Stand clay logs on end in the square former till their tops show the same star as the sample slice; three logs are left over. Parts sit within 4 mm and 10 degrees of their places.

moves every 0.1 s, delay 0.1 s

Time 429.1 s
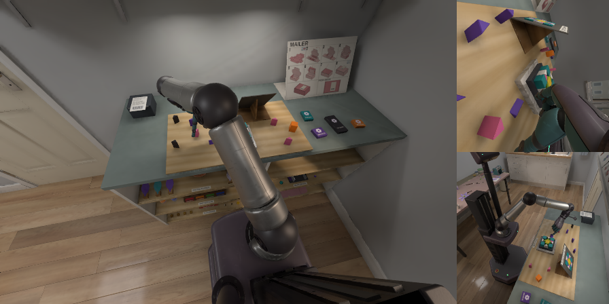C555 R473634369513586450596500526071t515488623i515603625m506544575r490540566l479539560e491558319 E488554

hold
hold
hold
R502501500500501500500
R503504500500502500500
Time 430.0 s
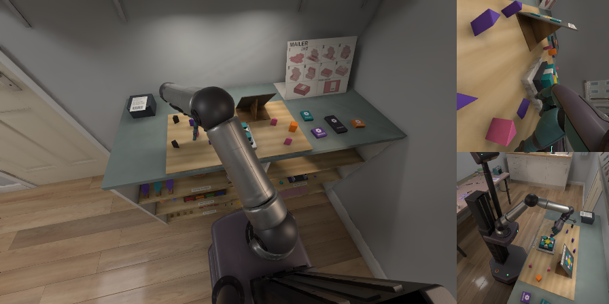C555 R474639369513585449597500525071t515488623i515603625m506544575r490540566l479539560e490560321 E488554

R502511496
R502509497
R502506498
R501504498
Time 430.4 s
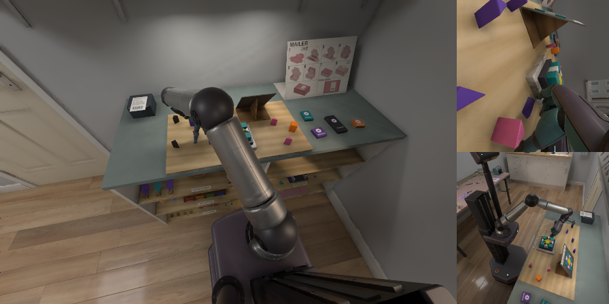C555 R474643368513585449597500525071t515488623i515603625m506544575r490540566l479539560e490560321 E488554

hold
hold
hold
Rt500505502i500494501
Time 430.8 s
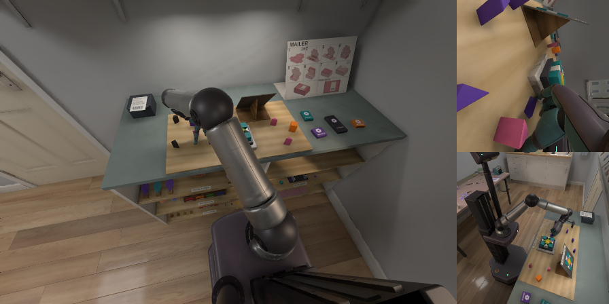C555 R474644368513585449597500525071t515488623i515603625m506544575r490540566l479539560e490560321 E488554

Rt500512502i500488501
Rt500512501i500490500
Rt500511500i500494499
Ri500492499
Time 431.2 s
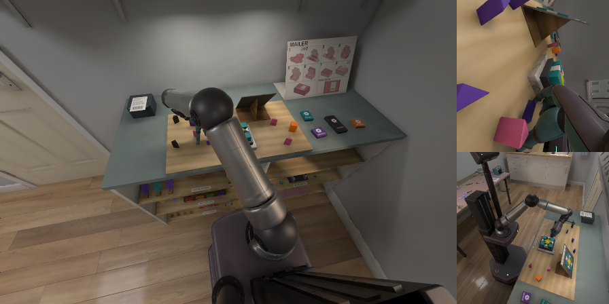C555 R474644368513585449597500525050t515502626i515590626m506544575r490540566l479539560e490560321 E488554

Rt500506499i500491500
Rt500510500i500496500
Rt500501500i500499500
Rt500505500i500493500m500500498r500500499l500500499
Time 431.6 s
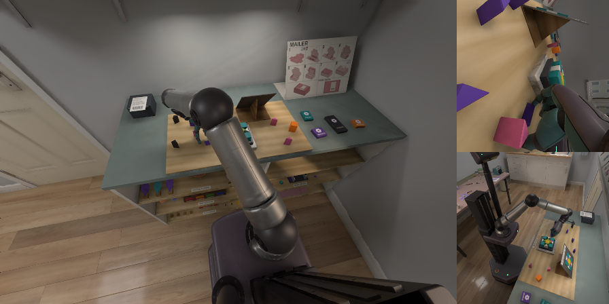C555 R474644368513585449597500525039t515509625i515583626m506544575r490540566l479539560e490560321 E488554

Rt500503500i500498500m500500499r499500500l500499500
Rt500503500r499500500l500500501
Rt500502500i500498500r500501500l500500501
Ri500501500m500500501r501500500
Ri500501500
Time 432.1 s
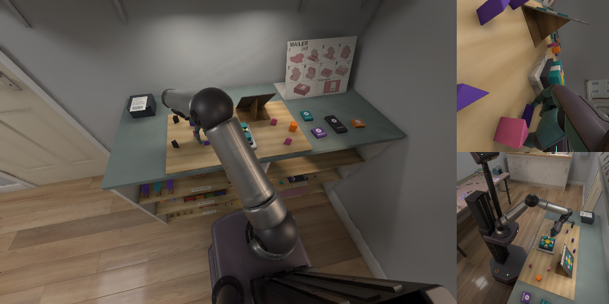C555 R474644368513585449597500525034t515513625i515580626m506544574r490540566l479539560e490560321 E488554

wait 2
R501499499500496501500t500505500i500495500
R501499499500493501500
Rt500505500i500495500
R500499499501496500500t500504500i500495500
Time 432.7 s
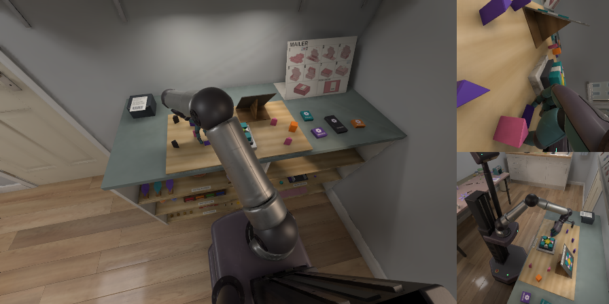C555 R474644368515585450596500529028t515517625i515577626m506544574r491540566l479539560e490560320 E488554

Rt500504500i500494500
R501499499t500503499i500496499m500500499l500500499
R502497499500500500500t500507499i501493499m500500497r500500498l500500497
R502494499r500500497l501500497
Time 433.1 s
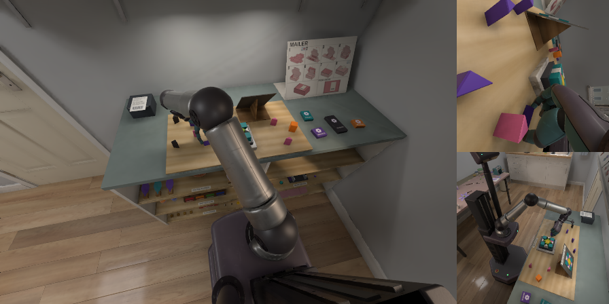C555 R474644368516585451595500531026t515518625i515575625m506544574r491540566l479539559e490559319 E488554

R501491499503500501500t501508499i501492499m500500497
R501489498507500503500m500500497r500500497l501501497
R500488496512500504500m500500497e511480484
R500488494517500506500t500508499m500500497r499500497l500500498
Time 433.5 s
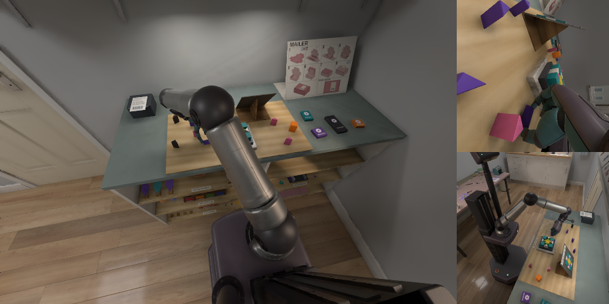C555 R474641368515588454595500531026t516519625i515574626m506544570r491540562l479540556e491555316 E488554

R500490493520500507500m500500497r499500497l500500498
R500491493523500507500
R500493493524500508500m500500497r500501498l500501498
R500495493524501508500
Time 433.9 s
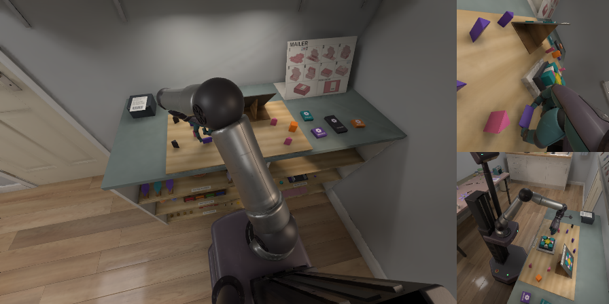C555 R473638367508597476595500531026t515519625i515574626m506544566r490540559l479540553e496546307 E488554

R500497492524500508500
R500498492524500508500m500501500r500502499l500501500
R500499492524500508500
R500499492523500508500
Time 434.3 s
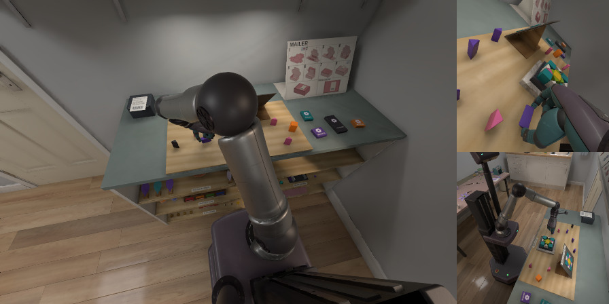C555 R473638366499600503595500531026t515519625i515574626m506544564r490542557l478541552e500539297 E488554

R500500492523500508500
R500500493524500508500
R500501493524500508500
R499502493523500508500
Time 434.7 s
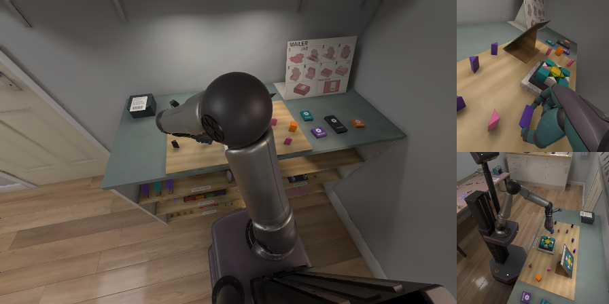C555 R472638365490595530595500531026t515519625i515574626m506545565r490542557l478541552e502536289 E488554

R500502494519500506500
R500501495514500505500
R501501496510500503500e492500488
R501502497508501503500e484502481
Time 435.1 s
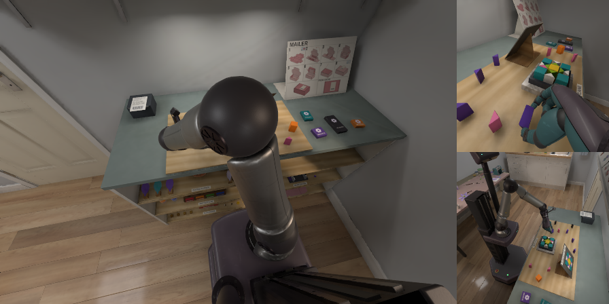C555 R472638364484586549595500531026t515519625i515574626m506545565r490542557l478541552e502535285 E488554

R501503496507501502500e472505468
R501502496508500502500e463510455
R501501496510500503500e454518442
R501500497512500504500e450526436
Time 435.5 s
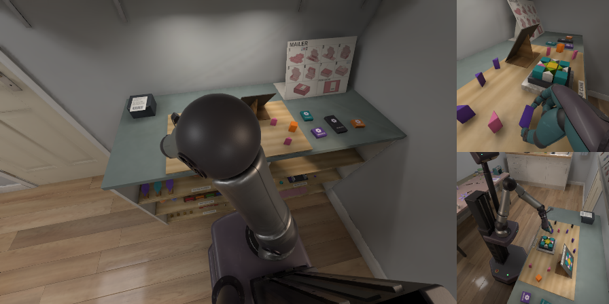C555 R472640363482581556595500531026t515519625i515574626m506545565r490542557l478541552e491538272 E488554

R500498497513500505500e450534435
R500498497514500505500e452542436
R499499497515500505500e452552437
R500499497515500504500e459553445
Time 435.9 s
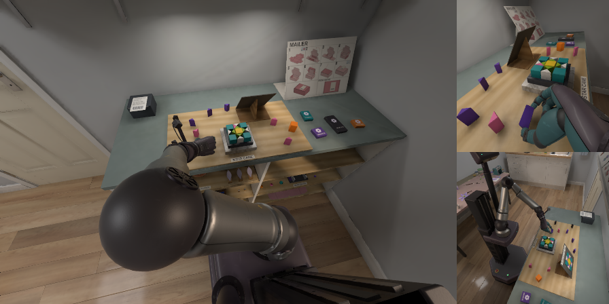C555 R471640363478571566595501531026t515519625i515574626m506545565r490542557l478541552e475550251 E488554

R500499498511500503500
hold
R501499500
hold
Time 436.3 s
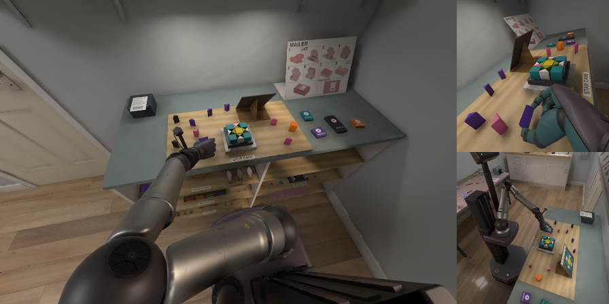C555 R471639362476562574595500531026t515519625i515574626m506545565r490542557l478541552e468560242 E488554

hold
R501500500500500501500
R501501500501500502500
R502503500502500503500t502508499i500492499
R502505499
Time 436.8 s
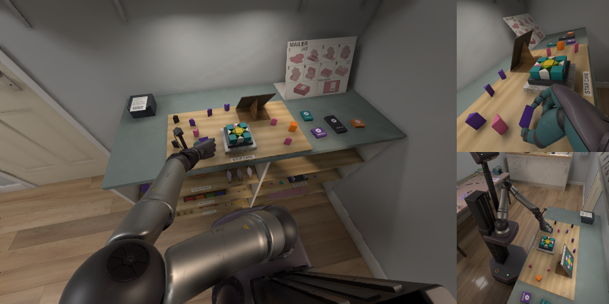C555 R471640363475562575595501531026t515519625i515574626m506545565r490542557l478541552e467561241 E488554

R501507499501500502500e491516492
R501507499e491514494
R501506500e492513495
R501504500e494510496
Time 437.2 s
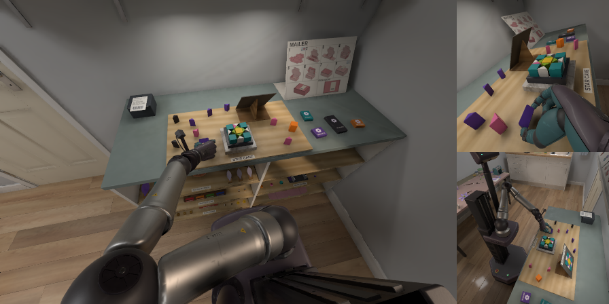C555 R471642362474560575595503531026t516518625i514574626m506545565r490542557l478541552e464566239 E488554

R501503500t499508499e495509496
R501502499
R502502497
R503502495e499507493
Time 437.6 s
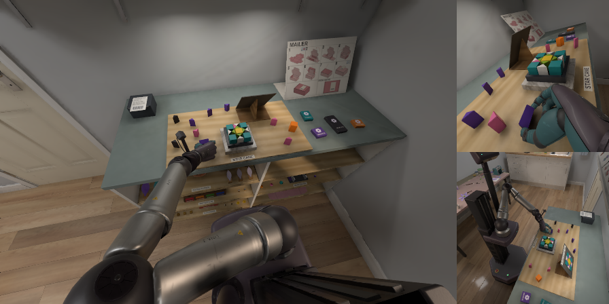C555 R471643362474560575595503531026t516518625i514574626m506545565r490542557l478541552e463568238 E488554

hold
hold
hold
R501500499
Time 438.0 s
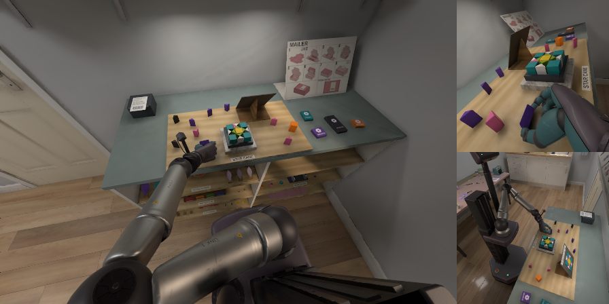C555 R471643361474560575595503531026t516518625i515574626m506545565r490542557l478541552e463569236 E488554

hold
hold
Rt500504499i501496499
Rt500499500i500499500
Rt500498500i500502500
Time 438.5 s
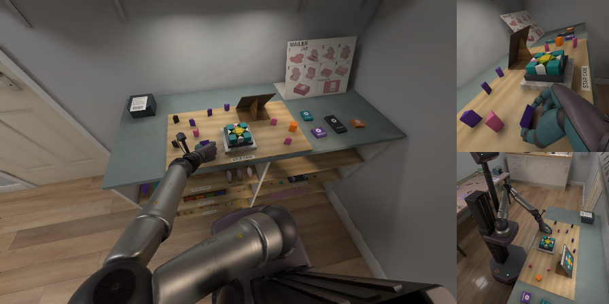C555 R471643361474560575595503531027t515518624i515574625m506545565r490542557l478541552e463569236 E488554

Rt500496500i500504500
Rt500492500i500509500m500499502r500500502l500499502
Rt500494500i500507500m500499505l500498504
Rt500497500m500500506r500497504l500499505
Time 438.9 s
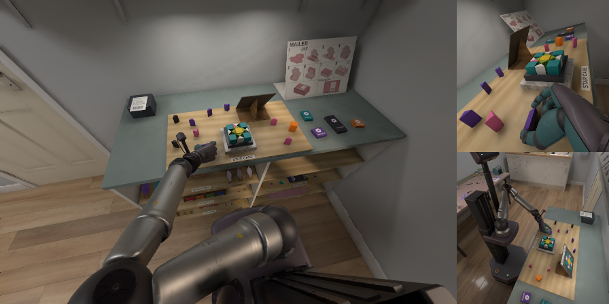C555 R471643361474560575595503531036t515512625i515581626m506544566r490542558l479541553e463569236 E488554

Rm500500506r500497504l500499505
Rm500500504r500498504l500500505
Rm500500503l500500505
Ri500499500r500500502l500500505
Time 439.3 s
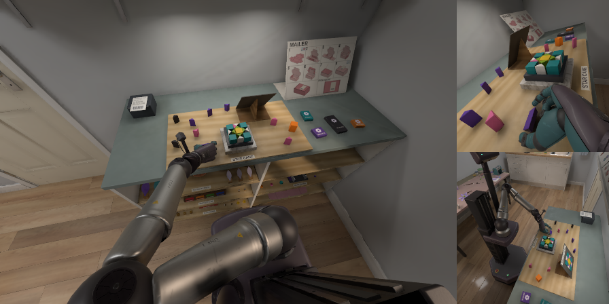C555 R471643361474561575595503531038t515510624i515583626m506544573r490539564l479539559e463569237 E488554

Rm500500501e501497503
Rr500501501e502493505
R503498498
R504492493
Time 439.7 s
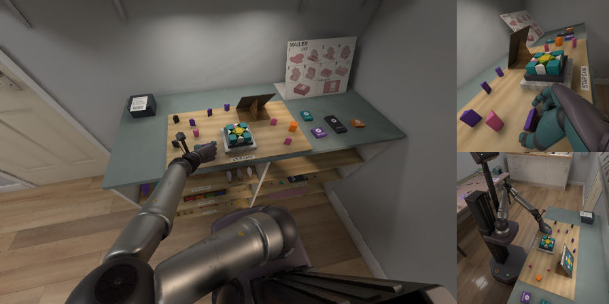C555 R471643361474561575595503531038t515510625i515583626m506544574r490540566l479539562e464567238 E488554

R505484489498500499500e521477496
R505474488491500497500l500500499e537457506
R504469493481500494500e550440526
R501469501472500491500l500500498e554437547
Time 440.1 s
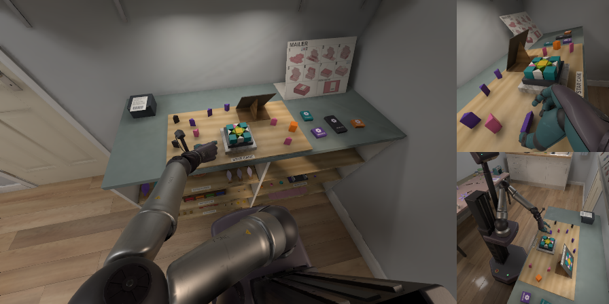C555 R473637357476568569595502530038t515510625i515582626m506544574r490540566l479539562e474555239 E488554

R499471508466500488500
R497472512463499488500l500500498
R497472514462499488500
R496473514462499488500
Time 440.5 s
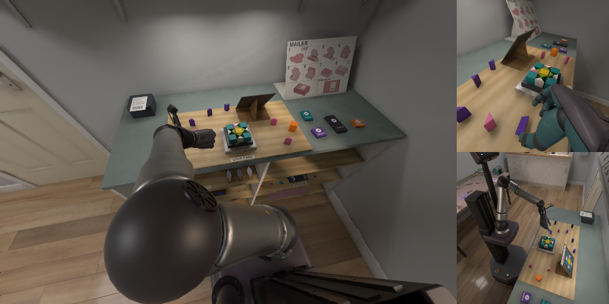C555 R472628359487592537595501530038t515510625i515582626m506544574r490540566l478539560e487540259 E488554

R496477513465499489500
R497483510472499491500
R499489506480500494500
hold
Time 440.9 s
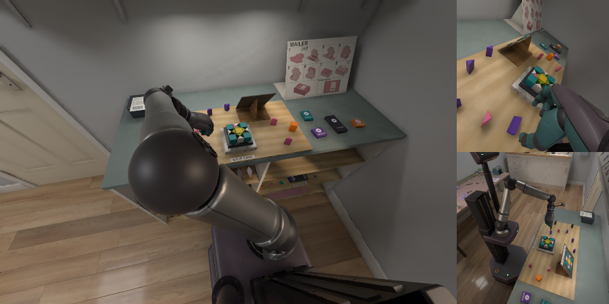C555 R471622361498600504595500530038t515510625i515582626m506544574r490540566l478539560e483542272 E488554

hold
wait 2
R501499500
R501498500500499500500t500504500i500496500
R501492500499497499500t500512500i500488500
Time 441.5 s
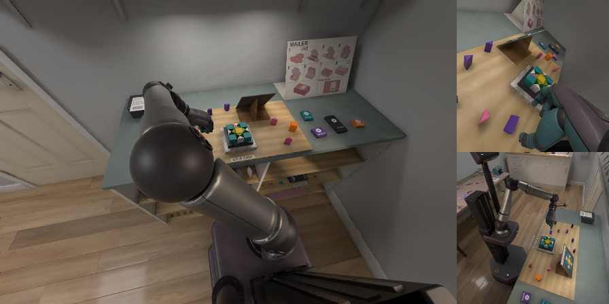C555 R471622361500600500596501530038t515510625i515582626m506544574r490540566l478539560e482543274 E488554

R500484499498493498500i500488500
R497478498494483493500t499511500i500487500
R494478497490473488500t500510500i500494500
R492489496488465484500t500509500i500493500
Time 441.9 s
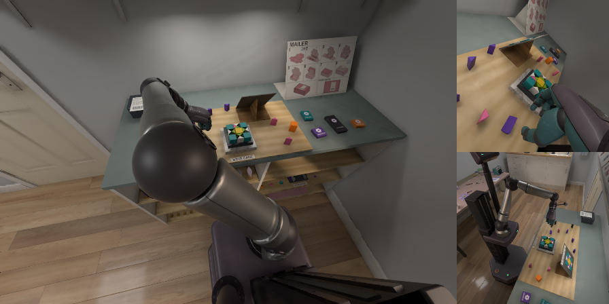C555 R471617361504600496591498541017t515524625i515568626m506544574r490540566l478539560e484542274 E488554

R492502495488461481500t500502499i500494499
R493513495490460480500t500503500i500496500
R494518496493459479500t500503499i501496499
R495520496496459478500t500502500i500501500
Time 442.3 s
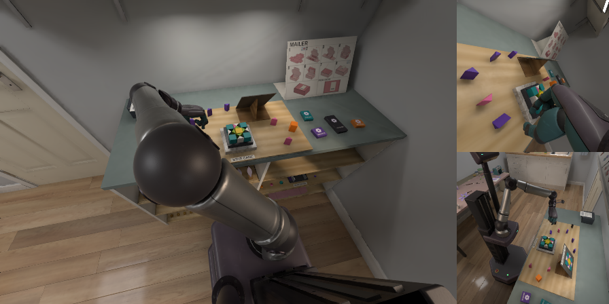C555 R469617360529595490564489576008t515530624i515562626m506544574r490540566l478539560e485541271 E488554

R496520495498459477500i500501500
R497521495501460477500
R498523495504460477500
R499526494507460478500
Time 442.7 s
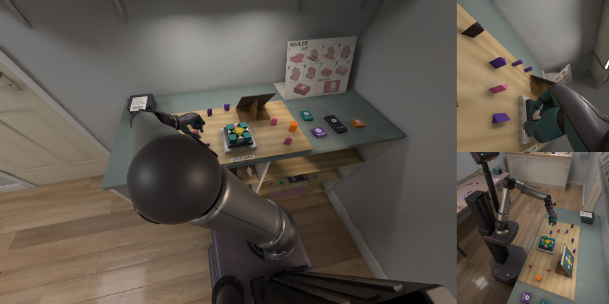C555 R469624359554584508518479596007t515531624i516562625m506544574r490540566l478539560e485541265 E488554

R499530494508461480500
R500532494506471486500
R500532496
R501523498
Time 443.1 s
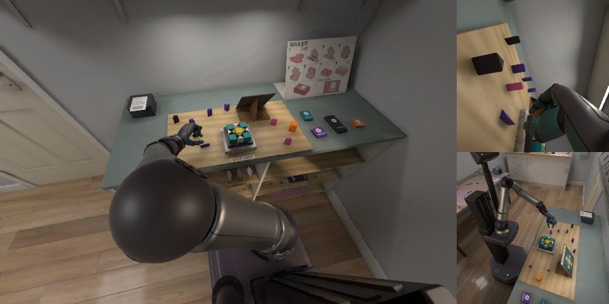C555 R468633359561570537475473593007t515531624i516562625m506544574r490540566l478539560e481544259 E488554

R501513499
R502504499500499500500
R501501499
hold
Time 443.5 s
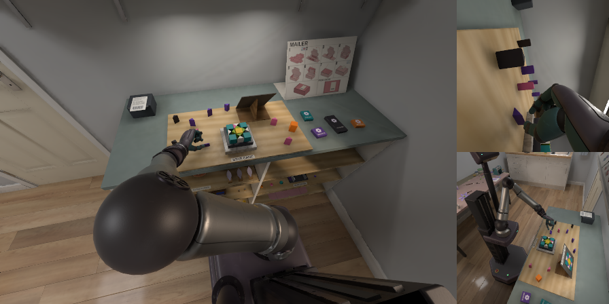C555 R468638359561569539471473592007t515531624i516562625m506544574r490540566l478539560e479546258 E488554

hold
hold
R502503501501500500500
R504507502
R505510502
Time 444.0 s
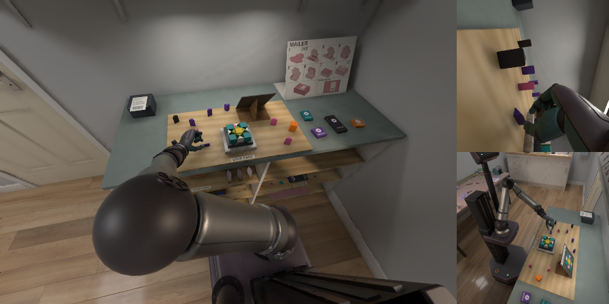C555 R469639359561568540471472592007t515531624i516562625m506544574r490540566l478539560e477547258 E488554

R506511502
R505510502
R504507502
R503504501
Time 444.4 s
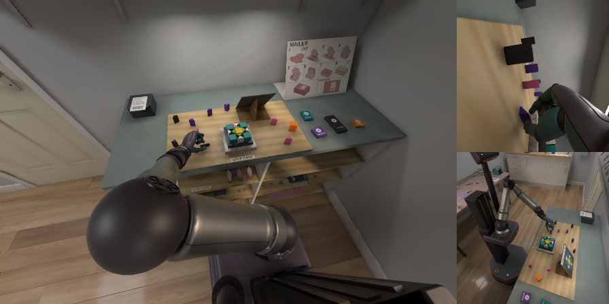C555 R470642360561568540471472592007t515531624i516562625m506544574r490540566l478539560e475549258 E488554

hold
hold
hold
Rt500504500i500495500
hold
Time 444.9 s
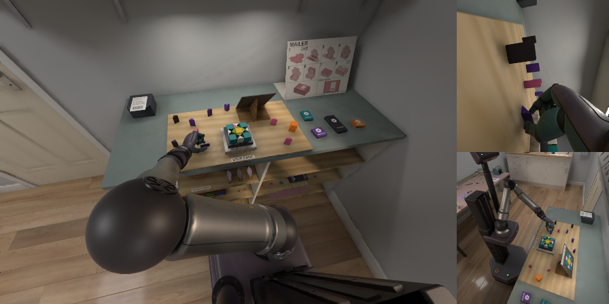C555 R470643360561568540471472592006t515532624i516561626m506544574r490540566l478539560e474549258 E488554

Rt500504500i501495500
Rt500504500i501495500
Rt500504500i500499500
Rt500504500
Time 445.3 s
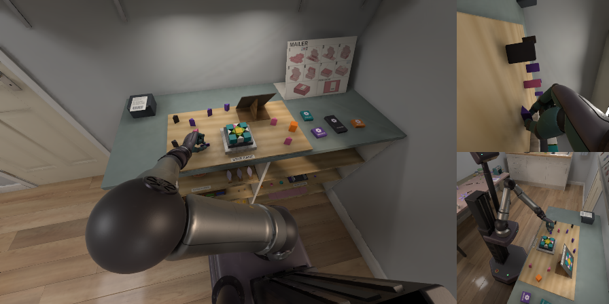C555 R470643360561568540471472592000t515536625i516557626m506544574r490540566l478539560e474549258 E488554

Rt500503499i501494498m500500499
Rt501506498i502490497m500500497r500500497l501500497
hold
Rt500506498i501491497m500500497r500500497
Rm500500497r500500497l501500497
